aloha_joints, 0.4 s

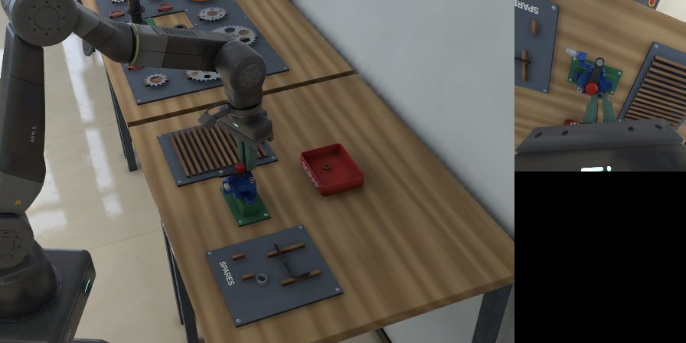R joints -33 31 80 0 68 -14, 513 218 82, 0 0 -100, -73 68 0, 8. Torso joints 369. Base. Camera 662 -853 941, -9 77 -63, 100 8 -5
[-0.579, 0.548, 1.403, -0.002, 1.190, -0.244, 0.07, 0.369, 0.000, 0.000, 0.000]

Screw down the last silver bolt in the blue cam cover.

[-0.574, 0.551, 1.399, -0.002, 1.194, 0.027, 0.21, 0.369, 0.000, 0.000, 0.000]
